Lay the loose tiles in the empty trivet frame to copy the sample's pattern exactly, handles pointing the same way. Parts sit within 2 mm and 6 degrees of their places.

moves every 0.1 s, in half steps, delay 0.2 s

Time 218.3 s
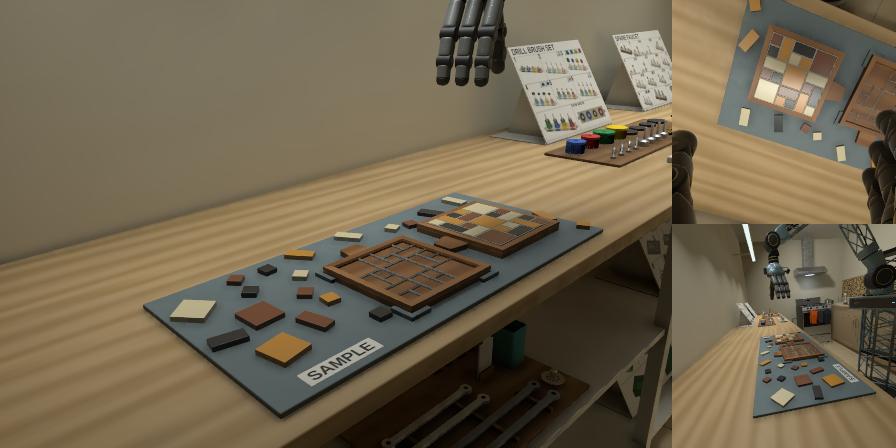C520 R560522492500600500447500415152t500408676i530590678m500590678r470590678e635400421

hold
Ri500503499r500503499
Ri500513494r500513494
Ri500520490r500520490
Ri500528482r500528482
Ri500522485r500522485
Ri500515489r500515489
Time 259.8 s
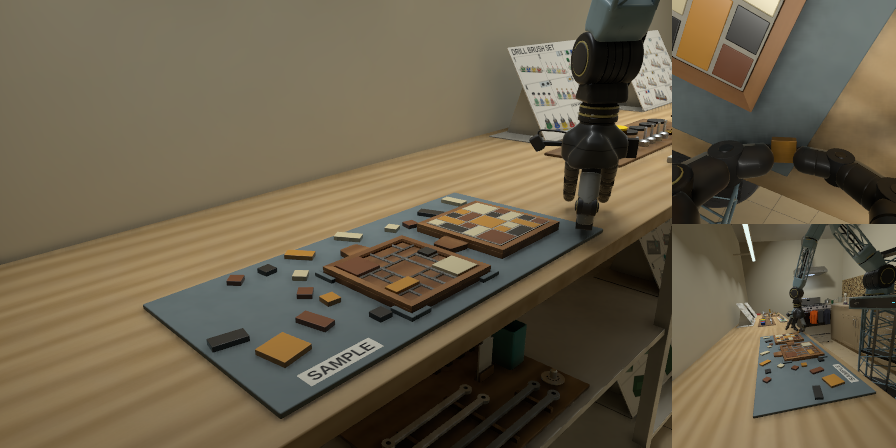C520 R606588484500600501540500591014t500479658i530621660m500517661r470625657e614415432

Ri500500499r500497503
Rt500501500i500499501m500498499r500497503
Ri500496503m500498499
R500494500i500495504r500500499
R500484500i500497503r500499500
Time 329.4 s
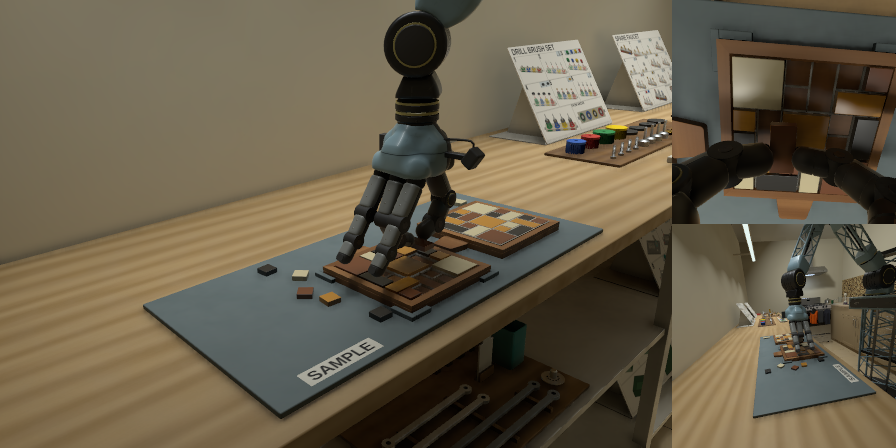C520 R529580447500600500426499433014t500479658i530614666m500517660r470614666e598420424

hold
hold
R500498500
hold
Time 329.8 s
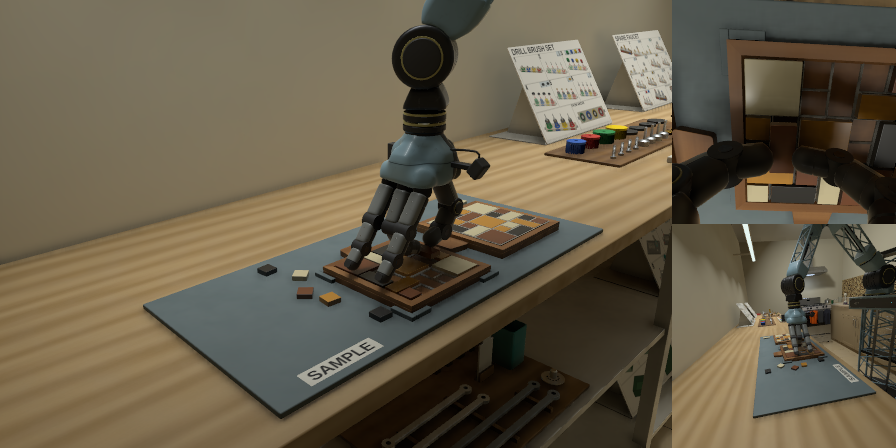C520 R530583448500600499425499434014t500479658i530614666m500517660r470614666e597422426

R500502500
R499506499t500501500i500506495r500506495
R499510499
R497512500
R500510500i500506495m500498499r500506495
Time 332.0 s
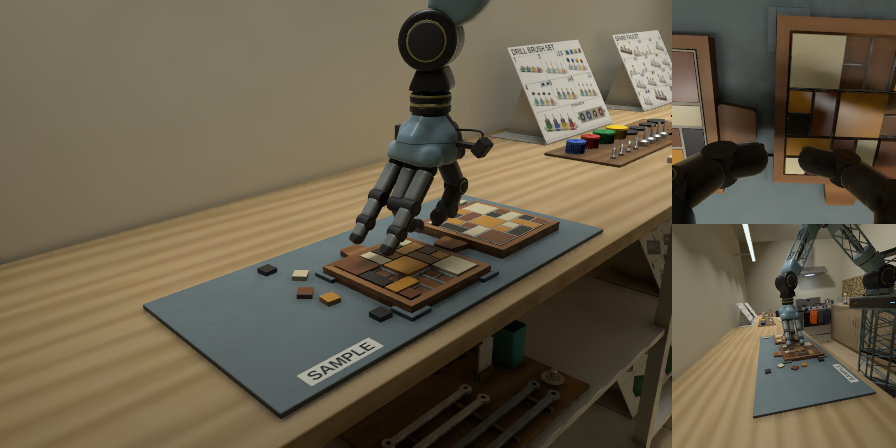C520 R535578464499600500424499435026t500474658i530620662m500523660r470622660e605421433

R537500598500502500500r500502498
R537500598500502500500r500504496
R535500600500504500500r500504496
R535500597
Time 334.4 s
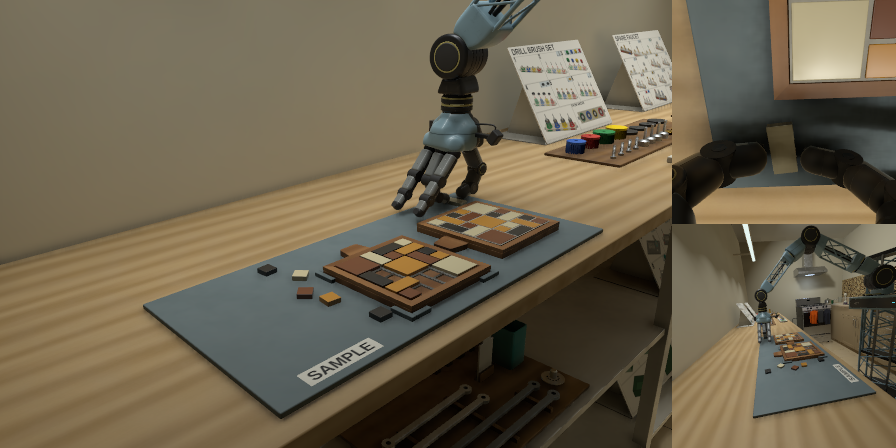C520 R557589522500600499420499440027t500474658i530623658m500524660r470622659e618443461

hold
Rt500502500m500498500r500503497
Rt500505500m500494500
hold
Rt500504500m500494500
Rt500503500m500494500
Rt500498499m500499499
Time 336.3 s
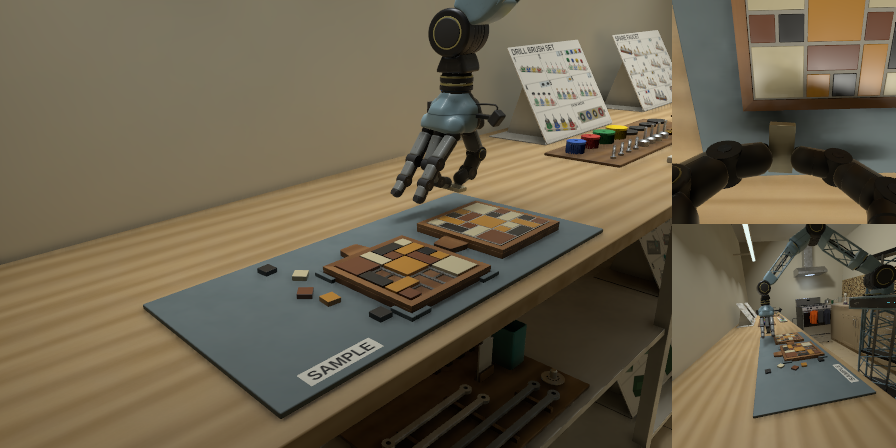C520 R552577507499600500421499439014t500478658i530617663m500516660r470615666e617429450

R465498389
R466500386499496499500
R465500389
R467500388
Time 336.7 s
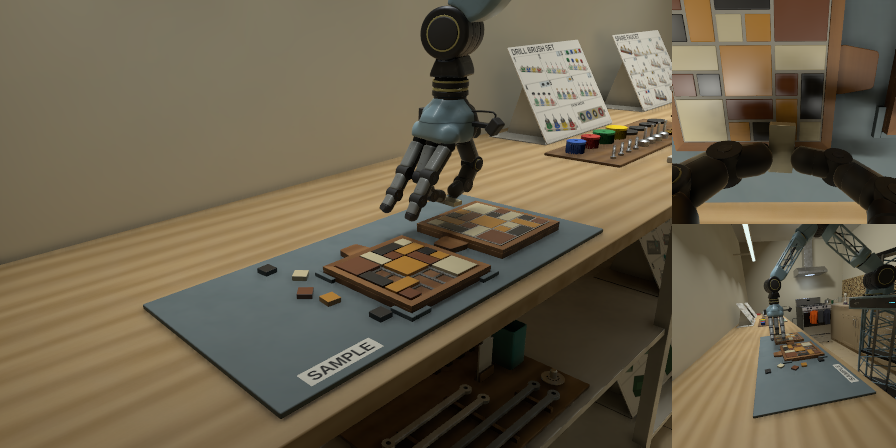C520 R545577484500600500422500438014t500478658i530616664m500516660r470615666e611423439

R465498389499498501500
R465498389499496501500
R465500389
R465502389500498500500
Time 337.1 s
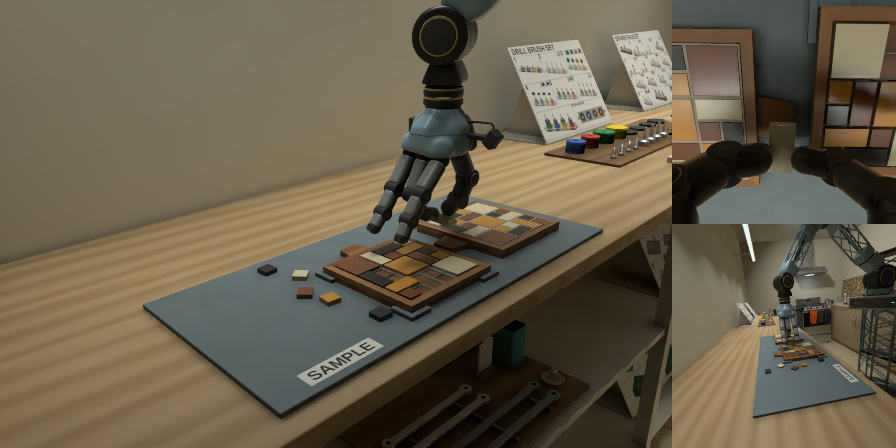C520 R538577461499600500423500437014t500478658i530616664m500516660r470615666e605418428

R467504390500498500500
R470510406499496499500
R479518425
R487524455
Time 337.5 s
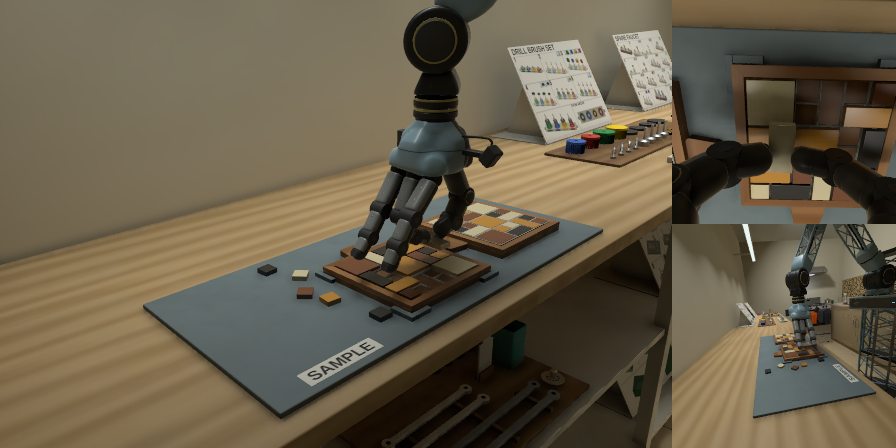C520 R531578438499600500424500435014t500478658i530616664m500516660r470615666e598416418

R494524478
R498516494
hold
hold
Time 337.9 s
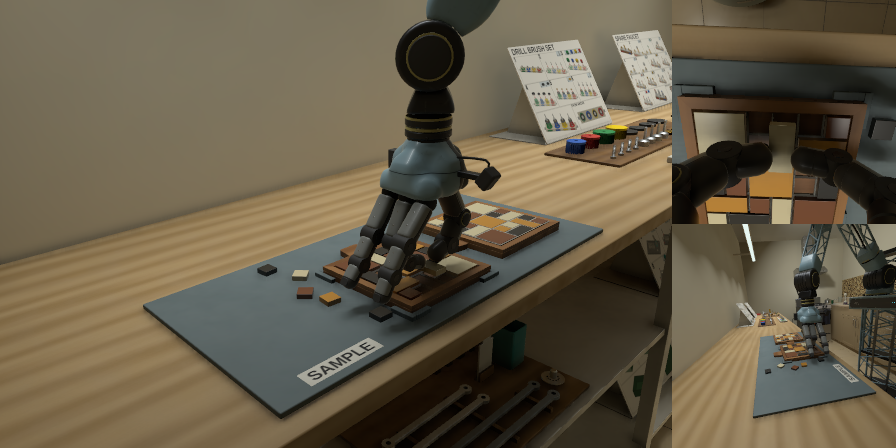C520 R529582430500600500424500435014t500478658i530616664m500516660r470615666e594419416

hold
R500504500500498503500
R500510497
R500512497
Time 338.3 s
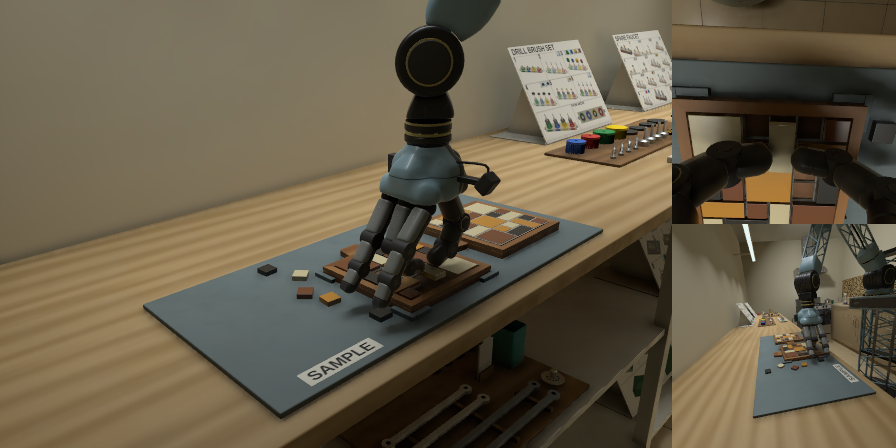C520 R528583430500600500424500434014t500478658i530616664m500516660r470615666e594419416

R499510499500498500500
R500506500
R500504500
hold
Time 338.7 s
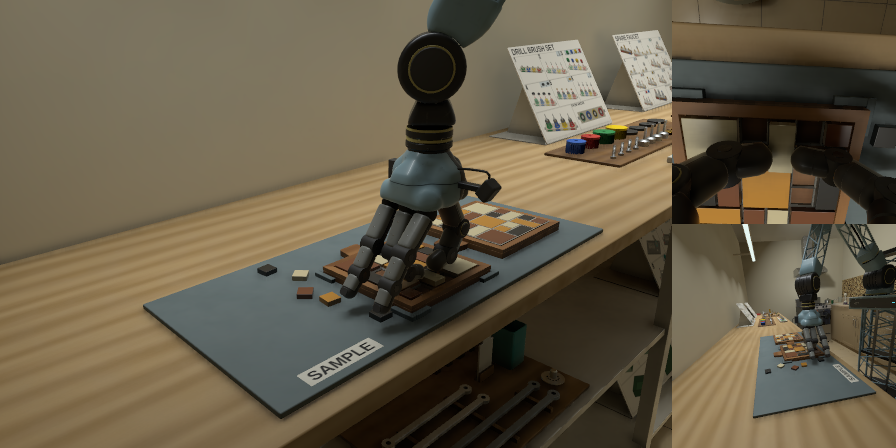C520 R528585430499600500426499433014t500478658i530616664m500516660r470615666e593420417

hold
hold
Rt500501499m500499500r500504497
R500496500r500501499
R500488500t500499500m500501500r500501500
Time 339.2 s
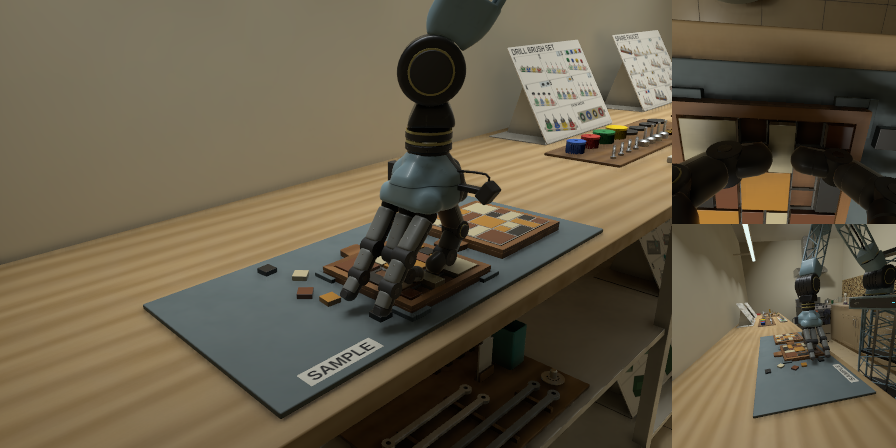C520 R528585430499600500426499433014t500478658i530616664m500516660r470615666e592420417

R499478501r500499501
R486470505500492500500t500498500r500499501
R467468511500482500500t500496500i500504497m500505500r500503498
R444478518500472500500t500497500i500506495m500505500r500506495
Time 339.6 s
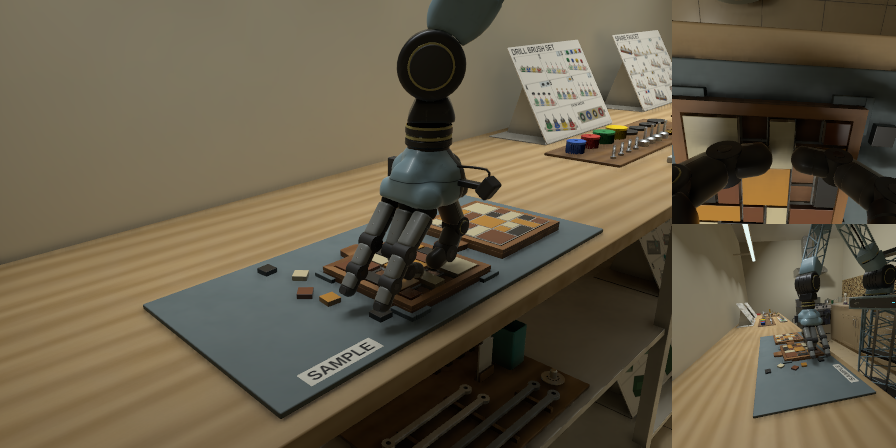C520 R528582430499600500426499433015t500478658i530616664m500516660r470616665e594418416

R427488520500468500500t500499500i500507495m500505500r500506495
R418496522500466500500i500505496
R415500522500466500500i500503497r500505496
R416500523500468500500r500505496
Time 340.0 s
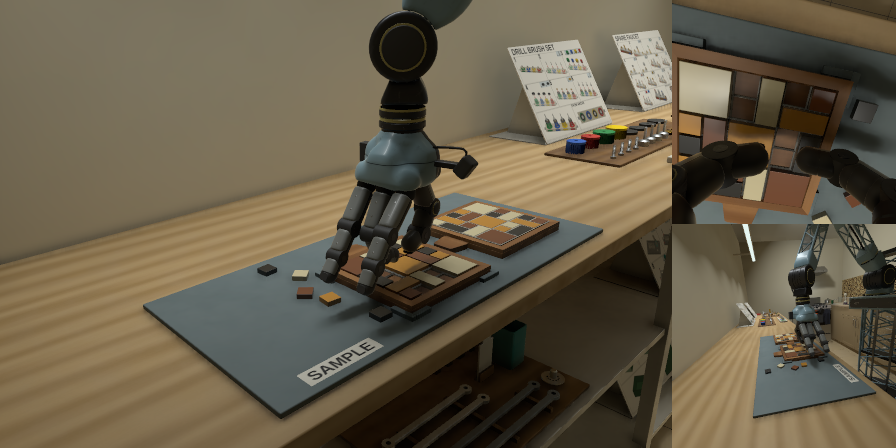C520 R516578433499600499441499419023t500475658i530623659m500521660r470619662e591423421

R418500525501468501500r500504496
R418500522501466501500i500503497
R421504522501466501500i500503497r500503497
R429510520501470501500i500503497r500503497
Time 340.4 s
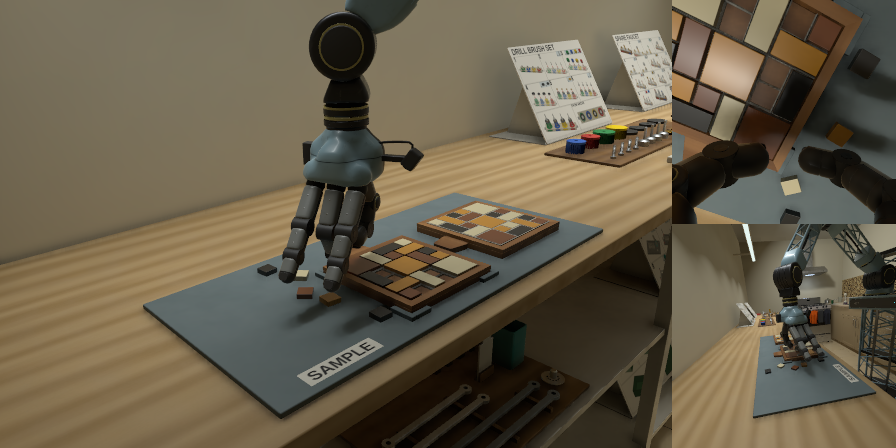C520 R499578438500600499462499408023t500476658i530619662m500522660r470622659e584434426

R442514516501474501500i500506495
R464514511501480501500i500507494
R481516503501486501500
Rr500503497
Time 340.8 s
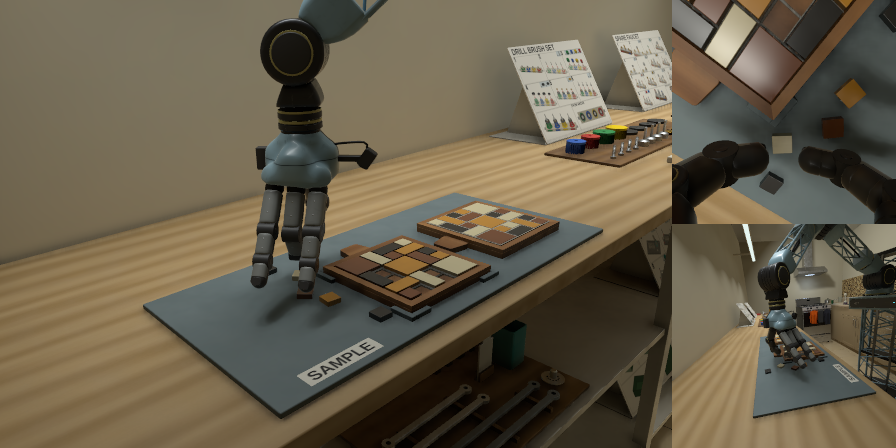C520 R485580442500600499482499402023t500476658i530619662m500522660r470621661e578444429

R500504500
hold
Rr500503497
R500502500
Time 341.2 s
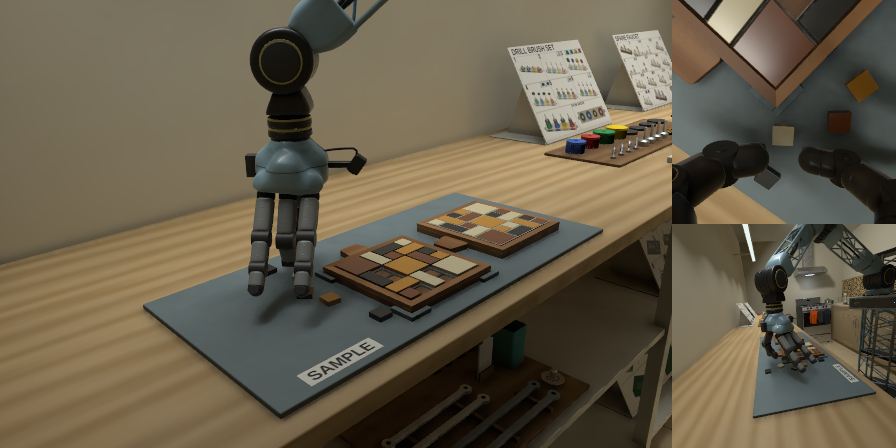C520 R484582442500600500486500401023t500476658i530624657m500522660r470619662e577445430

R500514500r500503497
R500528500r500506494
R500534500499500499500
R500528500
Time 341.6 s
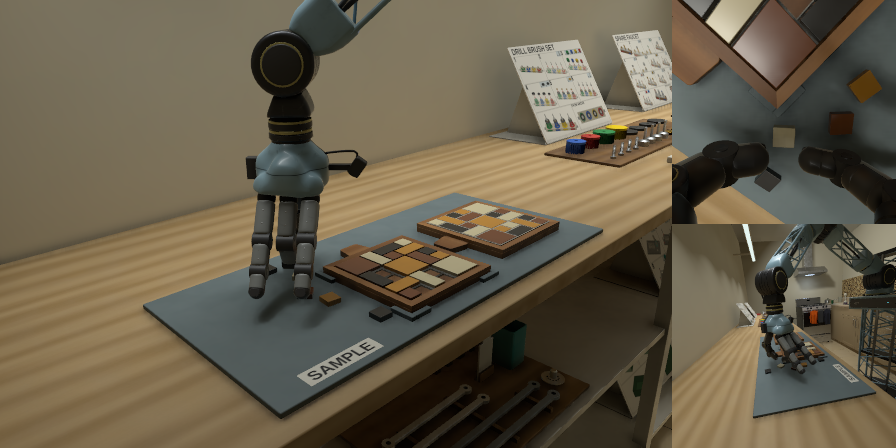C520 R484585442500600500486500401023t500476658i530624657m500522660r470618663e576447430

R501518499
R500508500
R500502500
hold
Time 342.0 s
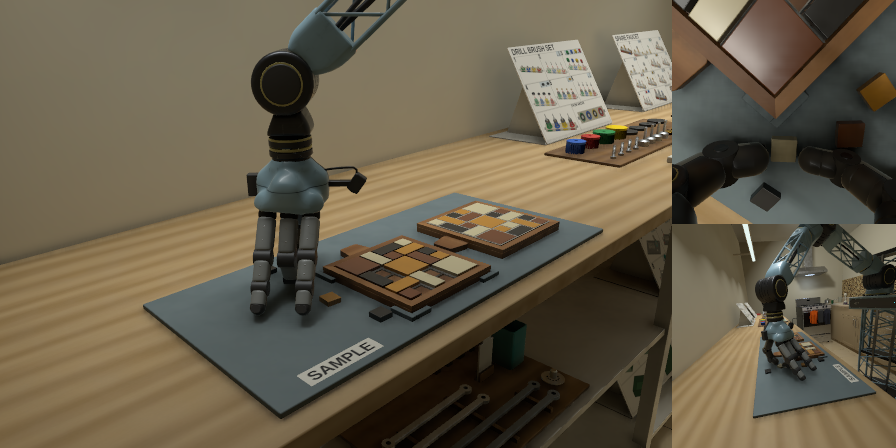C520 R484589442500600499486499401023t500476658i530624657m500522660r470619662e575450431

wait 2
Rt500504500m500496500
R500498500t500505500m500495500
Rt500505500m500495500
Rt500504500m500495500
Rt500503500m500495500
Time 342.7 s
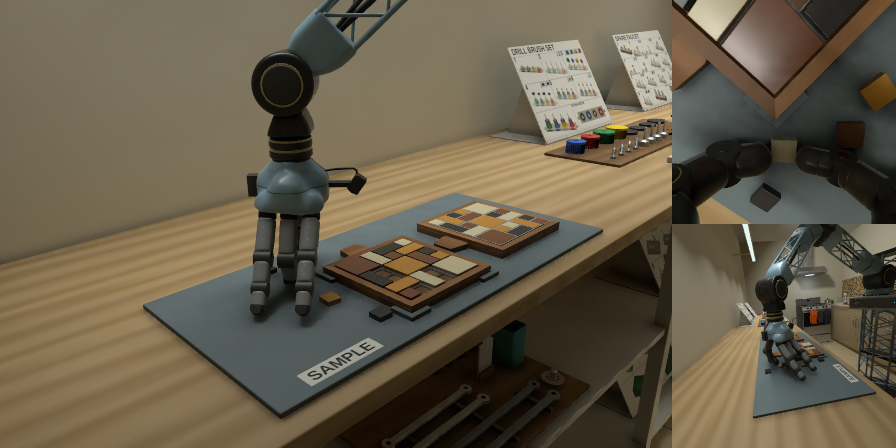C520 R484589442500600499486499401015t500479658i530624657m500518660r470619662e575450431

Rt500499499m500498499r500505495
Ri500498502r500503497
Ri500497503r500502498
R500494500t500502499i500496503m500497499r500502498
R500486500i500497503r500503498
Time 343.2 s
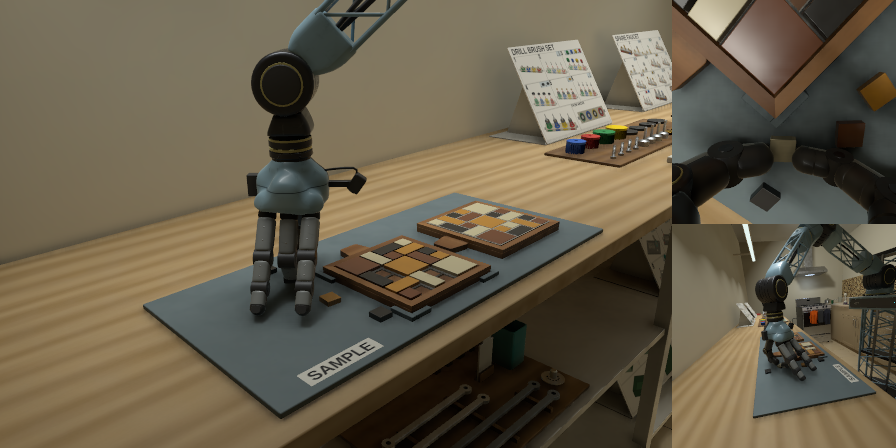C520 R484589442500600499486499401014t500479658i530623658m500517660r470617663e575450431

R504474499500504500500
R509462498500514500500i500496503r500503497
R522454494500524500500i500497502
R540456488500530500500r500499500
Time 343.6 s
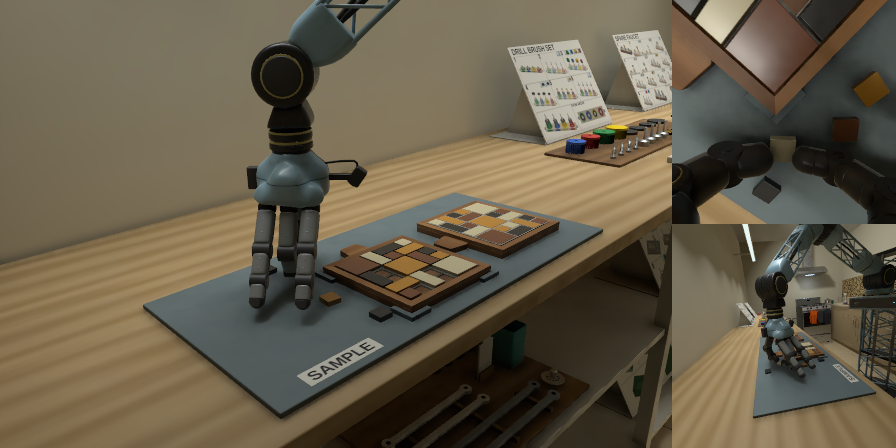C520 R484584442500600499482499402014t500479658i530620661m500517661r470619662e577446430

R559468485500532500500i500498501r500497502
R569482481500534500500
R571492480500534500500
R573498480499534499500
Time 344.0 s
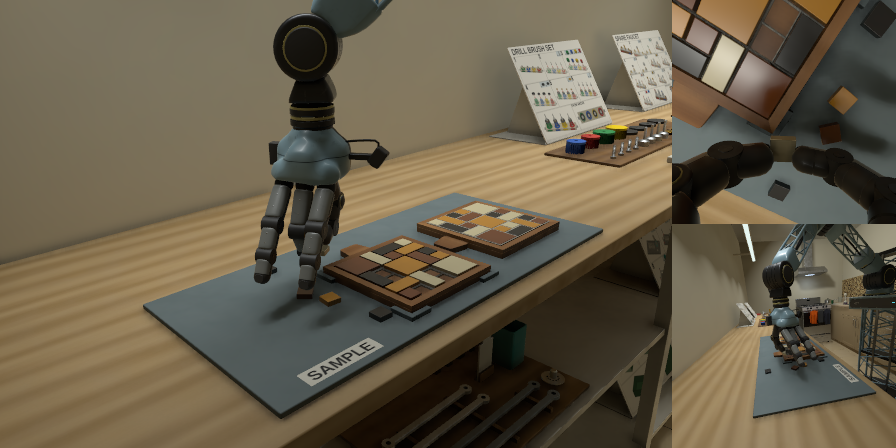C520 R495577439499600500460499408014t500479658i530616664m500517661r470617663e583434425

R573502480499534499500
R572506482499534499500
R563510481500532500500
R552518486500528500500
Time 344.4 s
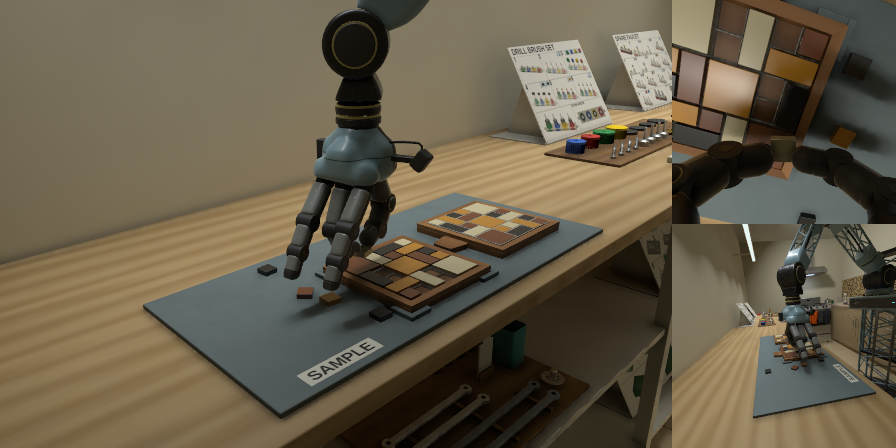C520 R510578435499600500439499421014t500479658i530615664m500517661r470616664e589425421

R536522492499524499500
R519522497499518499500
R506516498500510497500
hold
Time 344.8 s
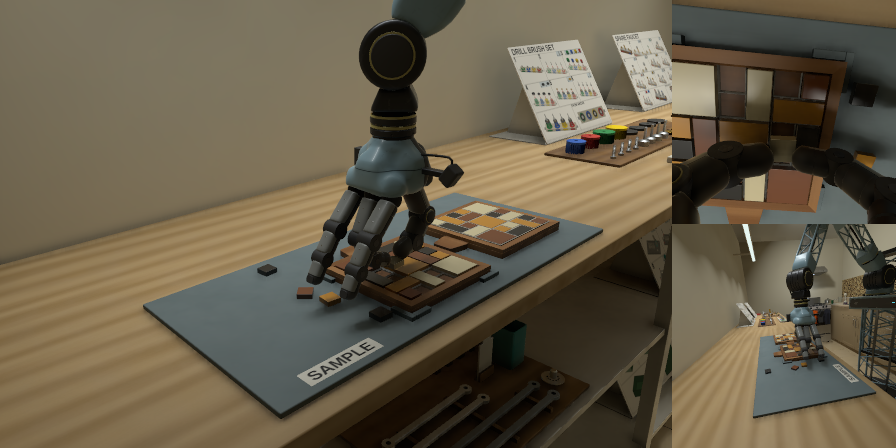C520 R518582433499600500426499433014t500479658i530615664m500517661r470616664e590423418

hold
hold
hold
R500504500499500501500
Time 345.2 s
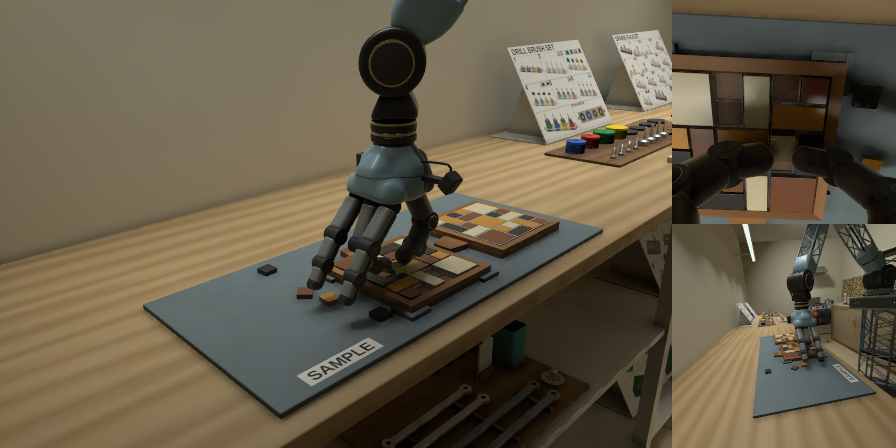C520 R518583433500600500425500434014t500479658i530615664m500517661r470616664e589423418

R500510500
R501512501
R500512500
hold
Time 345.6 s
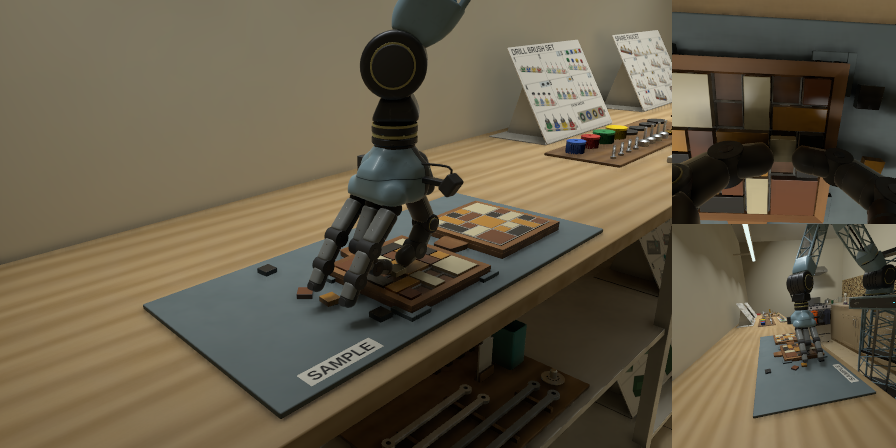C520 R518584433500600499425499434014t500479658i530615664m500517661r470616664e589424419

R500504500
hold
hold
hold
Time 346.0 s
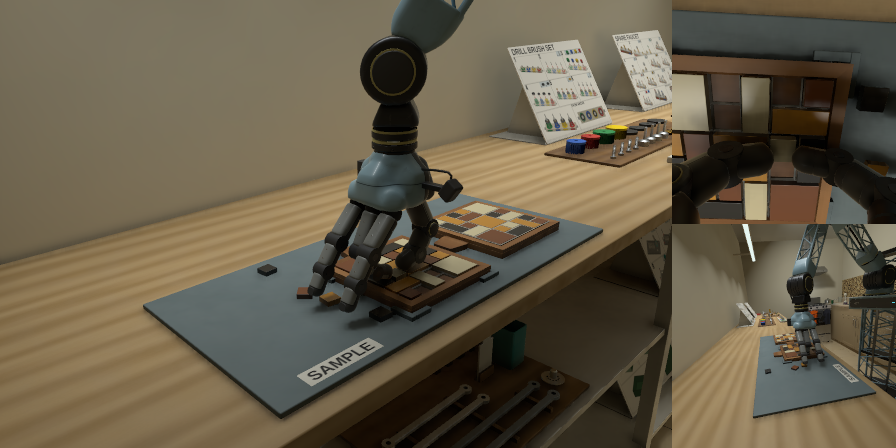C520 R518586433499600499425499434014t500479658i530615664m500517661r470616664e588425419

R500498500t500501500m500498499
R500494500t500501500m500499500
R500484500t500499500m500501500
R497474503
R475468508t500498500m500502500
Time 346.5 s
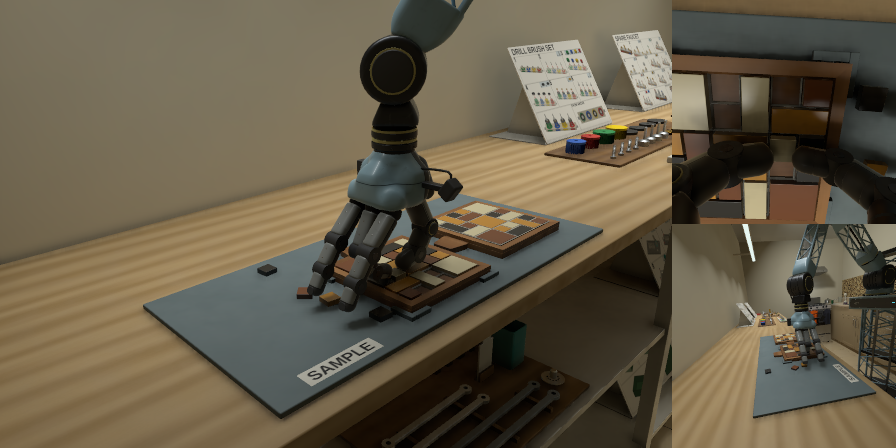C520 R518584433499600499425499434014t500479658i530615664m500517661r470616664e589424418

R450470515500498500500t500496500i500504497m500505500r500503497
R422480524t500497500i500507495r500506495
R406492530500496500500i500507494r500507495
R396498534500496500500i500505496
